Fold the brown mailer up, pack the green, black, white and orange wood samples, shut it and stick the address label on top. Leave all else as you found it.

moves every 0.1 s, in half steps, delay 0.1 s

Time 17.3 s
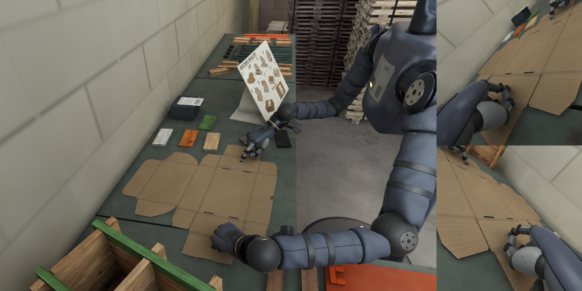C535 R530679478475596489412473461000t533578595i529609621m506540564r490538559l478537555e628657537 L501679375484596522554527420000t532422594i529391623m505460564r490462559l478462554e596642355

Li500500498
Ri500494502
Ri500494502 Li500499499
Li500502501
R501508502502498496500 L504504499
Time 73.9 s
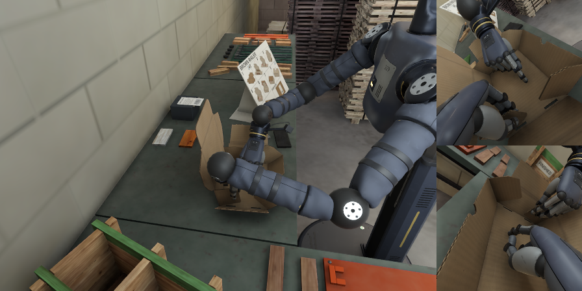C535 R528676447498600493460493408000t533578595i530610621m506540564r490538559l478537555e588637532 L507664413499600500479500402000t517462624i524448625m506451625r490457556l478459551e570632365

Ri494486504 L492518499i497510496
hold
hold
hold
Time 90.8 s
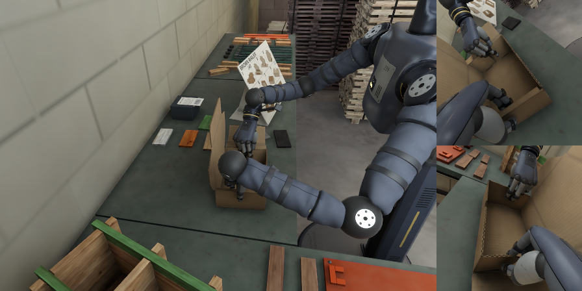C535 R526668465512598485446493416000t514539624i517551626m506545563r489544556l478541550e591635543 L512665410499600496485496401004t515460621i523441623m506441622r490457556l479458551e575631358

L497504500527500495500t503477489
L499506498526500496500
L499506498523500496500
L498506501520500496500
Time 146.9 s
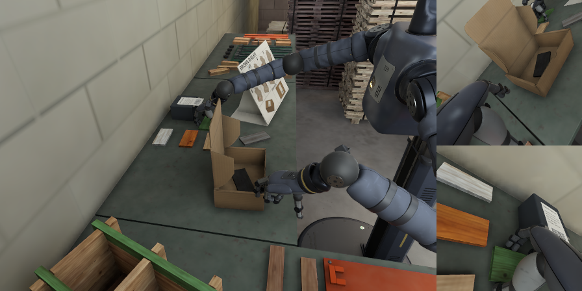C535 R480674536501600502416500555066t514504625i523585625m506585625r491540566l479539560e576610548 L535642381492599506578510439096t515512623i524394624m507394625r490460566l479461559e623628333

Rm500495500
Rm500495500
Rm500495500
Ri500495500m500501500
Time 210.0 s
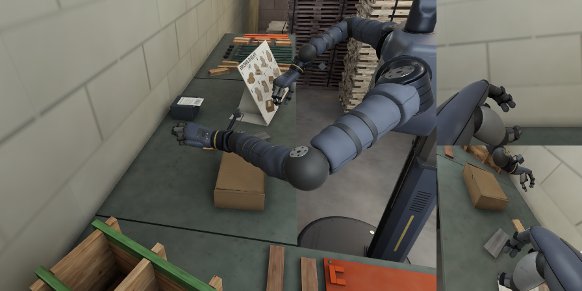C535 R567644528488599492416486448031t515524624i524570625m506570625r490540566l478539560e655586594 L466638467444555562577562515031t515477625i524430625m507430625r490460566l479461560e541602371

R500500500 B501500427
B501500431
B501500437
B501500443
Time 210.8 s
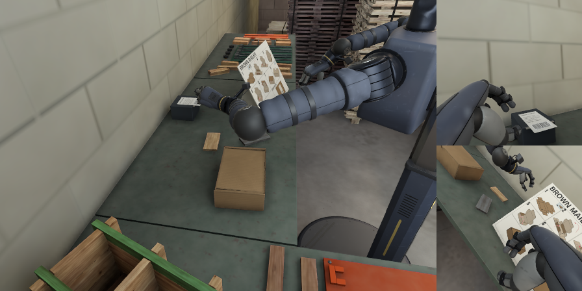C535 R601644554486599497402486484031t515524624i524570625m506570625r490540566l478539560e707586583 L484638534471555578577562485031t515477625i524430625m507430625r490460566l479461560e518602417

R497498497 L498500494
R497500500 L497502497
hold
hold
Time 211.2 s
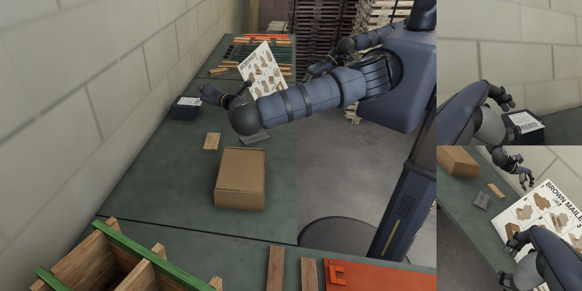C535 R604644556486599498402486487031t515524624i524570625m506570625r490540566l478539560e710586581 L486638539473555579577562483031t515477625i524430625m507430625r490460566l479461560e517602421

hold
hold
hold
L499524514502500509500
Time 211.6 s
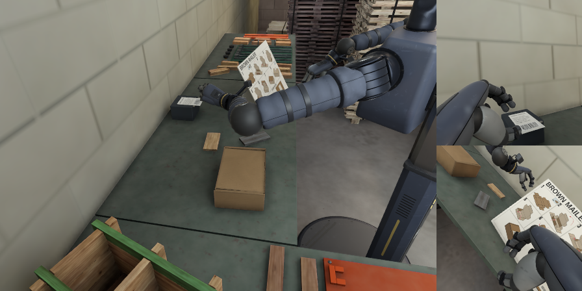C535 R604644556486599498402486487031t515524624i524570625m506570625r490540566l478539560e710586581 L486638539473555579577562483031t515477625i524430625m507430625r490460566l479461560e517602421

L497548527503500516500
L496558532504500517500
L497556534506500519500
L497556534504500520500
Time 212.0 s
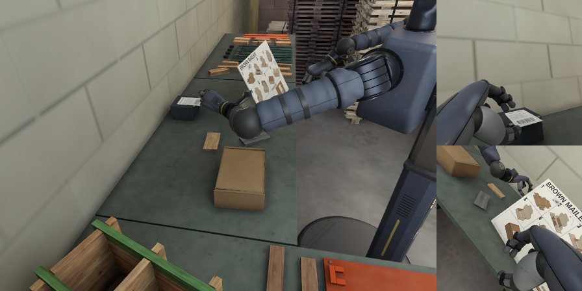C535 R604644556486599498402486487031t515524624i524570625m506570625r490540566l478539560e710586581 L485648545468550580569571484031t515477625i524430625m507430625r490460566l479461560e519609428

L493552535503498519500
L484538543504498517500e521530567
L477522546504500517500
L471510533502500511500
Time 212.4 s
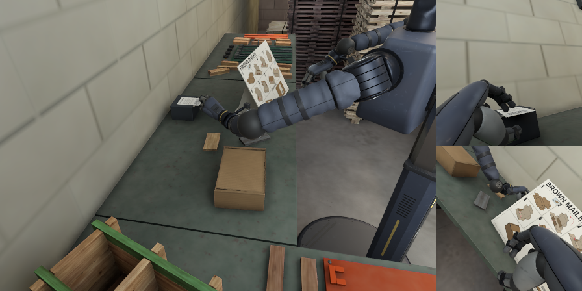C535 R604644555486599498402486487031t515524624i524570625m506570625r490540566l478539560e710586581 L482657554461542582558580487031t515477625i524430625m507430625r490460566l479461560e523618441

L469502513
L470498505
L471498504
L483500504
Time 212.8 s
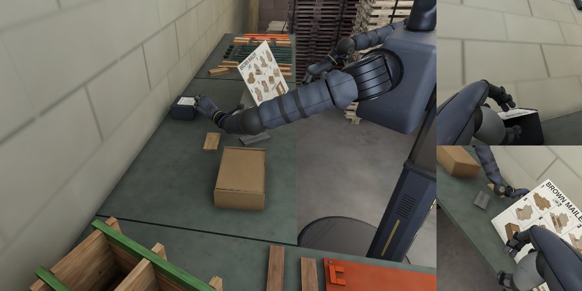C535 R604644555486599498402486487031t515524624i524570625m506570625r490540566l478539560e710586581 L476658557459540582555582487031t515477625i524430625m507430625r490460566l479461560e525619449

hold
hold
Lt500495500i500505500m500504501
Lt500494500
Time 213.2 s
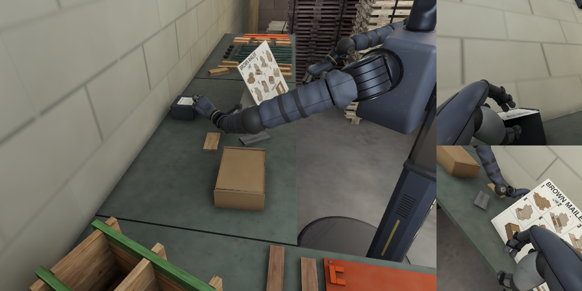C535 R604644556486599498402486487031t515524624i524570625m506570625r490540566l478539560e710586581 L474658558459540582556582487031t515476625i524430625m507430625r490460566l479461560e526619450

Lt500494500i500506500m500505500
Lt500495500i500506500m500506500
Lt500495500i500506500m500506500
Lt500495500i500506500m500506500
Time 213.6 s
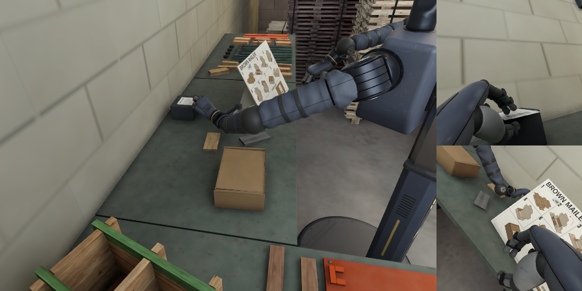C535 R604644556486599498402486487031t515524624i524570625m506570625r490540566l478539560e710586581 L474658558459540582556582487017t515469625i524438626m507437626r490460566l479461560e526619450

Lt500495500i500506500m500506500
Lt500495500i500506500m500506500
Lt500495500i500506500m500504500
Li500505500m500501499
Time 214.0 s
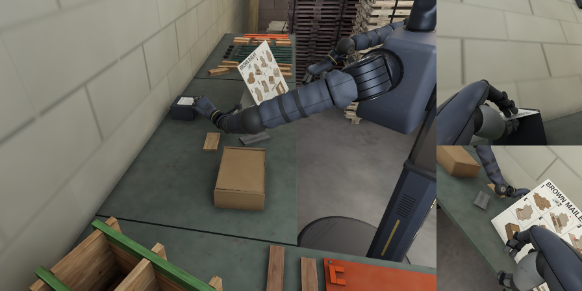C535 R604644556486599498402486487031t515524624i524570625m506570625r490540566l478539560e710586581 L474658558459540582556582487006t515464625i524445626m507442627r490460566l479461560e526619450

Lt500492497i499504498m499506497l500500499
Lt501485494i498506497m499510495r500500497l501500497
Lt502480491i498508495m499514493
Lr500500497
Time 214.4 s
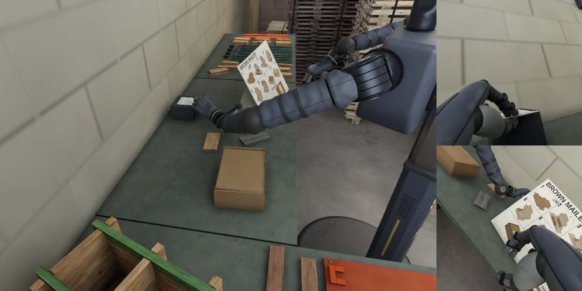C535 R604644556486599498402486487031t515524624i524570625m506570625r490540566l478539560e710586581 L474657558459540582555582488000t516460624i523449625m507442626r490460564l479461558e526619450

L500502500t501483493i498509496m498514493r500500497l501500497
L504492499
L507480496r500500497
L510474496r500500497l500500498
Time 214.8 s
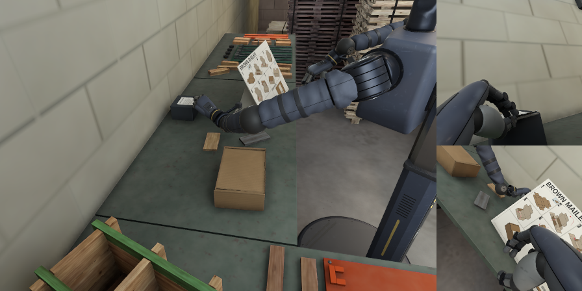C535 R604644556486599498402486487031t515524624i524570625m506570625r490540566l478539560e710586581 L474656558459540582555582488000t515458623i524449624m505444625r491460561l480461555e525619450

L512464492m501510495l500500498
L504448483t501490497i498506498m501505498r500499497l500500498e480470467
L499434474i497506497l500499498e475460456
L498426470e475458450
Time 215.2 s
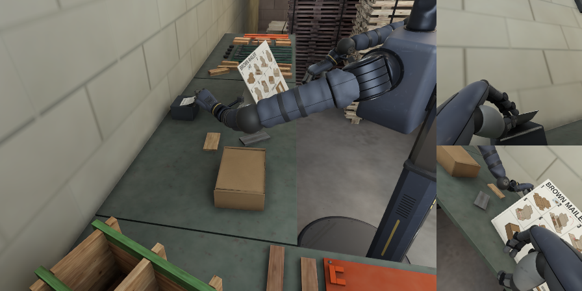C535 R604643556486599498402486487031t515524624i524570625m506570625r490540566l478539560e710586581 L476646555459540582556582487000t515459623i524449625m506446625r491460558l479461553e522615444

L498424470t501490496i498507497r499499499
L498424470
L499430472r499498499l500499499
L500456484
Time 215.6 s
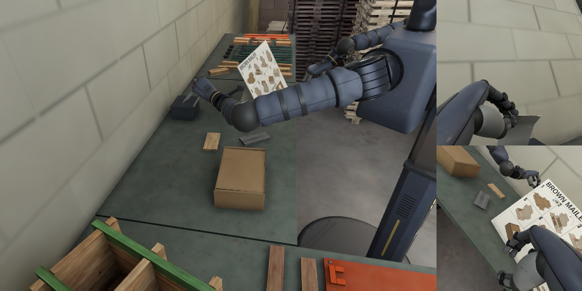C535 R604644556486599498402486487031t515524624i524570625m506570625r490540566l478539560e710586581 L476630549459540582556582487000t515459623i523449625m506446625r490459557l479460552e517606433

hold
L498500501
hold
hold
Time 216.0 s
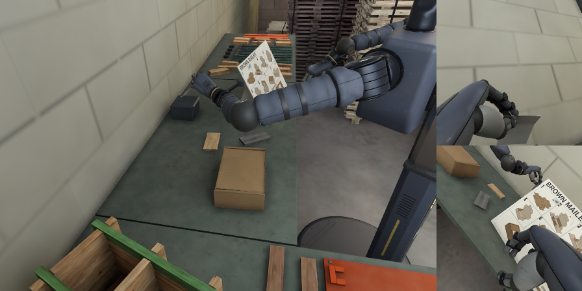C535 R604644556486599498402486487031t515524624i524570625m506570625r490540566l478539560e710586581 L475626547459540582556582487000t515459623i524449625m506446625r490457556l478459551e517603430

hold
B500500502
B500500510
B500500522
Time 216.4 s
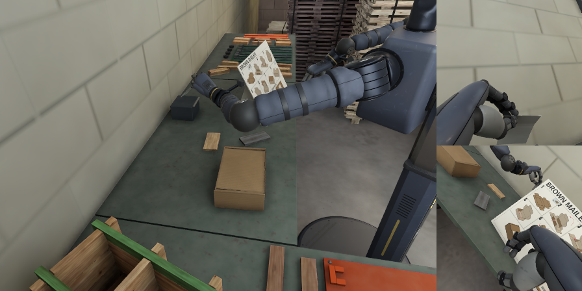C535 R603644555486599498402486486031t515524624i524570625m506570625r490540566l478539560e710586581 L475626547459540582556582488000t515459623i524449625m506446625r490457556l478459551e517603429

L497500497 B500500534
R497500497 L498500494 B500500544
B500500553
R499500498 L499500498 B500500560
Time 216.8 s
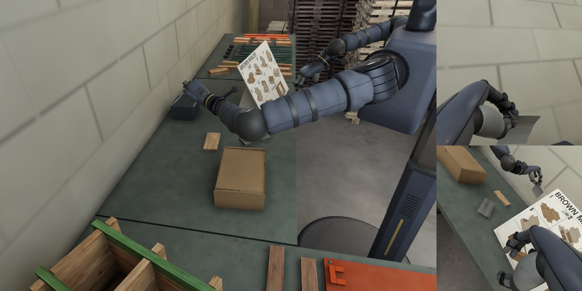C535 R592644549486599496404486475031t515524624i524570625m506570625r490540566l478539560e698586586 L466626526450540576557582494000t515459623i524449625m506446625r490457556l478459551e520603417

L499500498 B500500566
R499498498 B500500571
L500500497 B500500575
B500500577
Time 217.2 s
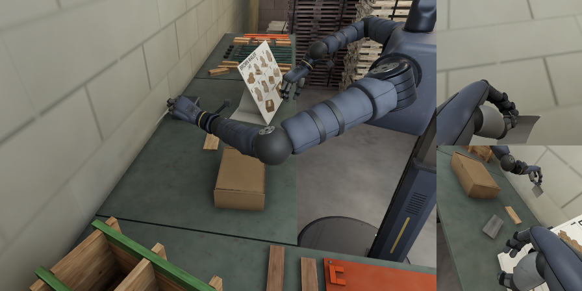C535 R573644535487599493411486456031t515524624i524570625m506570625r490540566l478539560e670586593 L454626486435540564557582506000t515459623i524449625m506446625r490457556l478459551e530603391

B499500576
B499500574
B500500571
B500500566
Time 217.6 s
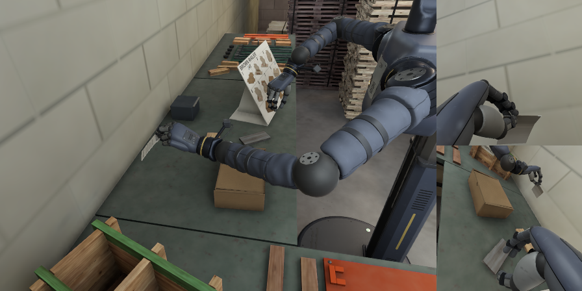C535 R556643515489599491424486436031t515524624i524570625m506570625r490540566l478539560e637586594 L453626439422540547554582519000t515459623i524449625m506446625r490457556l478459551e548603364

B500500559
B500500550
R501500502 B500500541
L501498504 B500500531
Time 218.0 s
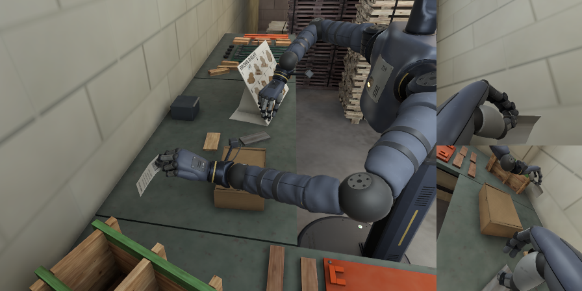C535 R547644497491599489436486424031t515524624i524570625m506570625r490540566l478539560e611586589 L458627405415540533550582528000t515459623i524449625m506446625r490457556l478459551e566603347

B500500520
R501500504 B500500509
L498500504
hold
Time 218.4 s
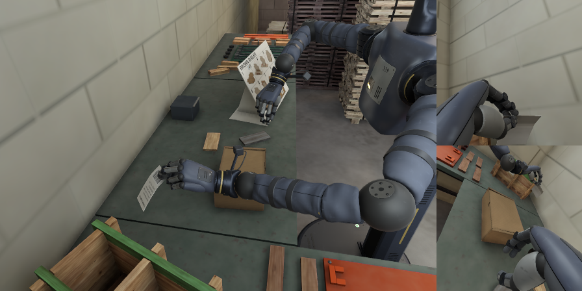C535 R545644492492599489440486421031t515524624i524570625m506570625r490540566l478539560e602586586 L461627395413540529548582531000t515459623i524449625m506446625r490457556l478459551e574603342

hold
hold
R477498483502494499500 L538500520503512500500
R454498465506488498500 L575502541504524499500
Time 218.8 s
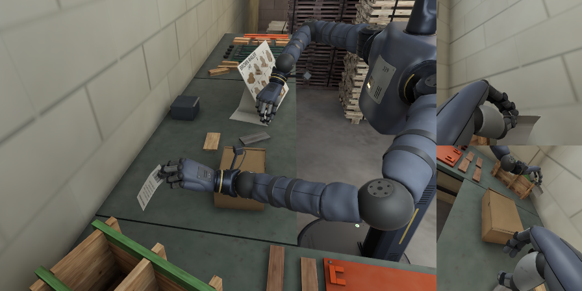C535 R545644492492599489441486421031t515524624i524570625m506570625r490540566l478539560e602586586 L462626396413540530548582530000t515459623i524449625m506446625r490457556l478459551e573603342

R446498459506486498500 L585504546506528498500t501488495i498508496l500499500
R446498459506486498500 L583502547506530498500t501486495i498509496
R445498460506488498500 L586502550506530498500t502484494i497510496m500506497
R446498462506488498500 L586502550507530499500t502483493m500507497e530492477
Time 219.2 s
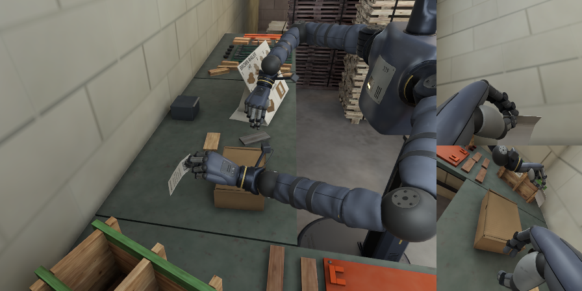C535 R533643483495600493449491414031t515524624i524570625m506570625r490540566l478539560e588586578 L481627408422540549555580522000t515459623i524450624m506446625r490457556l478458551e581603335

R447498463506486498500 L586502550507530499500m499508497e526492481
R446498462504486499500 L586504550506530498500t502483493i497511495e524492482
R446498459504488499500 L584504549506530498500
R448498461506488498500 L584502549506530498500
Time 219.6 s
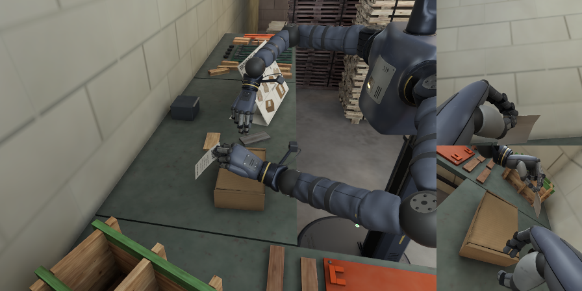C535 R521643475498600496458496409031t515524624i524570625m506570625r490540566l478539560e576586566 L500627420436538566560579513000t514458623i522449625m506447625r490457556l478458551e587601331

R446498462506486498500 L583502550506530498500
R450498464504488499500 L576502545507528499500
R470498478502492499500 L548502528504518499500
Lt502486495i499510496m500506497
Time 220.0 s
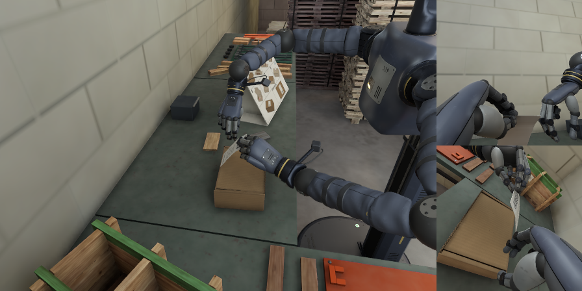C535 R510642467500600500467500406031t515524624i524570625m506570625r490540566l478539560e566587552 L518628430451535580563578504000t514458623i522449625m506447625r490457556l478458551e591601329

Lt502488495i500509496m500505497
Lt502489496m500504498
Li499508497
Li498507497
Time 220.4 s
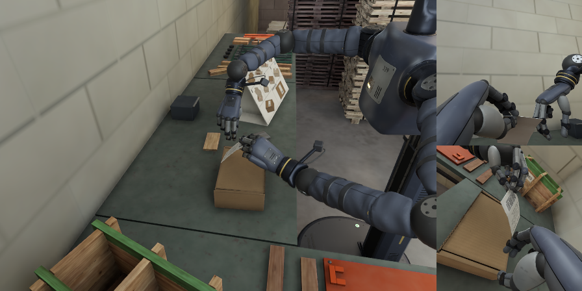C535 R510642467500600500468500405031t515524624i524570625m506570625r490540566l478539560e565587551 L519628431452535580563577503000t515459624i524450624m506446625r490457556l478458551e591601329

hold
L499500498
hold
hold
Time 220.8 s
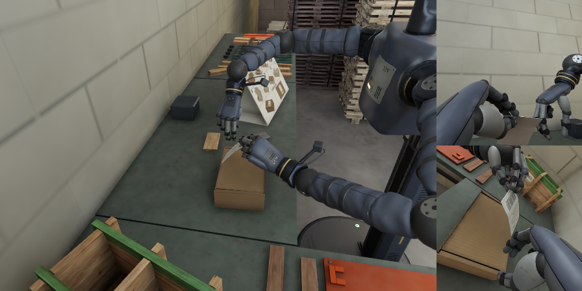C535 R510642467500600500468500405031t515524624i524570625m506570625r490540566l478539560e565587551 L518628430452535581563577503000t515459624i524450625m506446625r490457556l478458551e591601329

hold
L503520500500500497500
L507542502
L510550502500500497500
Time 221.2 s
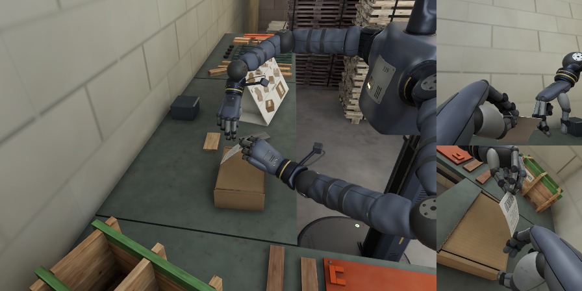C535 R510642467500600500468500405031t515524624i524570625m506570625r490540566l478539560e565587551 L519631430453536581564577503000t515459624i524450625m506446625r490457556l478458551e591602329

L513546500499500496500e495510507
L517546498499502496500
R500502494 L519542497500502497500
R496508471e485498473 L519538497497500500500
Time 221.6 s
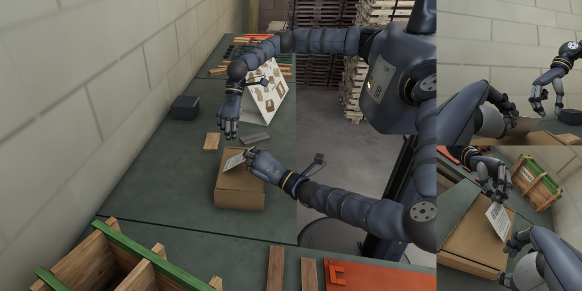C535 R510642467500600500468500405031t515524624i524570625m506570625r490540566l478539560e565587551 L522642430455537581566575502000t515459624i524450625m506446625r490457556l478458551e591605330

R491512444e478496456 L516530497494498508500
R491514431 L513528497494498511500
R492516430 L511528498494500511500
R492518433 L511528501494500511500
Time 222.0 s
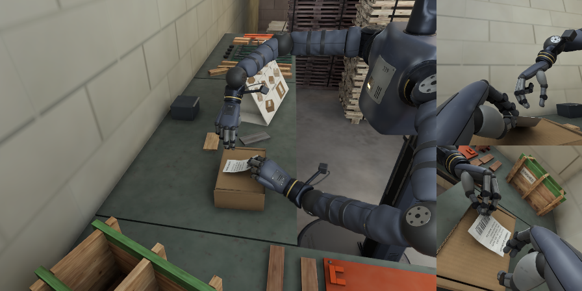C535 R508645454500600500468500405031t515524624i524570625m506570625r490540566l478539560e561587543 L525649430452538579562578500000t515459624i524450625m506446625r490457556l478458551e591608331

R493520437 L511528501494500511500
R494532447 L506516500
R497542460
R499540480 L500500500
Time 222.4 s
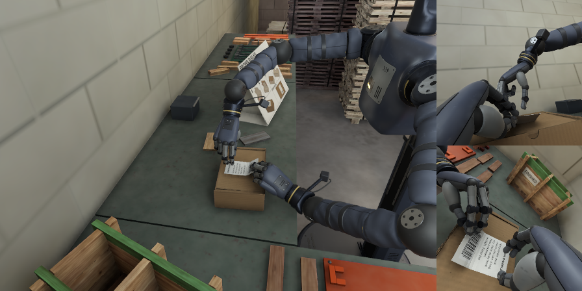C535 R507651441501600500468500405031t515524624i524570625m506570625r490540566l478539560e558591530 L527653430449538578557582497000t515459624i524450625m506446625r490457556l478458551e591611333

R499528496
R501514502
Lt503487495m500506497
R500512503 Lt503485494i497508496m500507496
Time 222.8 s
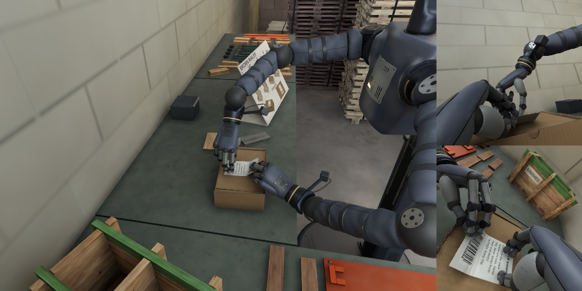C535 R507655439500600499468499405031t515524624i524570625m506570625r490540566l478539560e558594527 L527653430449538578557582497000t514459624i524450625m506446626r490457556l478458551e591611333

Lt503483493i497509496m500508496
Rm500501501 Lt503482492i497510495
Lm499508496
Lt503486495i498508497m499506497
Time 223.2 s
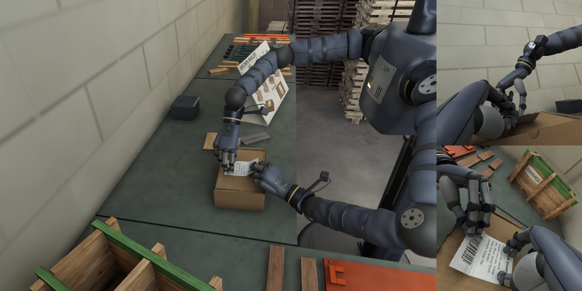C535 R507655439500600500468500405031t515524624i524570625m506569625r490540566l478539560e558594527 L527653430449538578557582497000t514459623i524450624m507446625r490457556l478458551e591611333

Rm500502501 Lt501495499i499502499m500502499
Lt500501500i500499500m500499500
Lt500502500i500497500m500498500
Lt500503500i500496500m500497500
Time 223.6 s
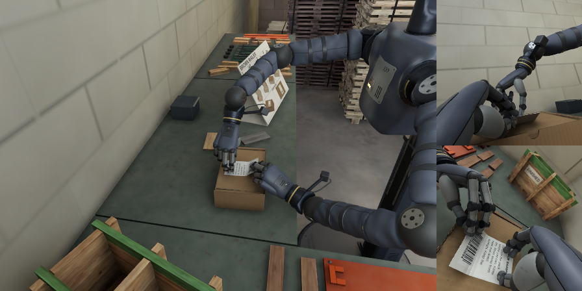C535 R507655439500600500468500405031t515524624i524570625m506569625r490540566l478539560e558594527 L527653430449538578557582497000t514460624i524449625m507445626r490457556l478458551e591611333

Lt501504500i500495500m500495500
Lt501511500i500489501m500491500r500500503l501502502
Rm500503501 Lt502513500i500490501r500501504l500501503
Lt503512500r500502507l501502506
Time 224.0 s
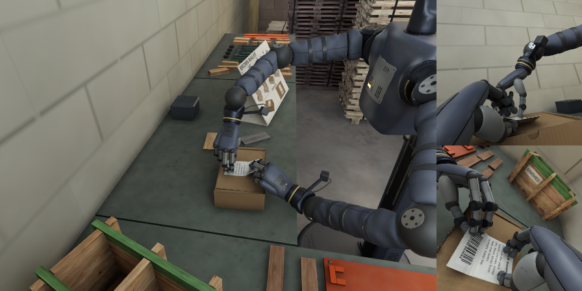C535 R507655439500600500468499405031t515524624i524570625m506569625r490540566l478539560e558594527 L527653430449538578557582497013t513467624i524441625m507439625r490458557l478459552e591611333

Lt503510500i500497500r500501504l500501503
Rt499500501m500503502 Lt503509501r500499504l501502503
Lt503509501i500499500r500500502l501501503
Lt503509502r500500502
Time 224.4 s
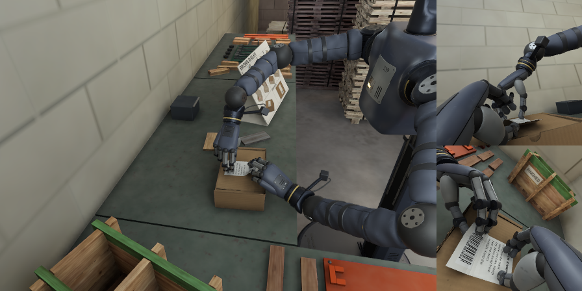C535 R507655439500600500468499405031t515524625i524570625m506570625r490540566l478539560e558594527 L526652430449537578557582497020t514471623i524436625m507436625r490458563l478461557e591611333

Lm499500500
L504508499t503508502r500501501l500500501
Rt499499500 L511508488r500501501
L519508476
